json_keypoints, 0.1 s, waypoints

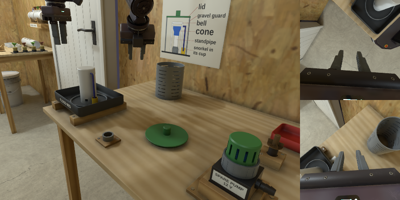R 659 18 185, 38 41 -83, 73 -68 0, 30. L 515 290 222, 0 0 -100, -87 -50 0, 34. Camera 137 -484 301, 72 59 -37, 64 -76 3
{"right": {"points": [613.5, -31.9, 284.6, 640.9, 34.9, 185.5, 677.9, 0.7, 185.5]}, "left": {"points": [515.4, 289.9, 341.6, 492.1, 276.3, 221.7, 538.6, 302.9, 221.6]}}

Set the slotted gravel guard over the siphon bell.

{"right": {"points": [673.0, -56.1, 276.5, 706.4, 11.8, 180.1, 741.6, -24.2, 180.1]}, "left": {"points": [514.7, 290.3, 341.9, 492.2, 276.5, 221.8, 538.6, 303.1, 222.0]}}
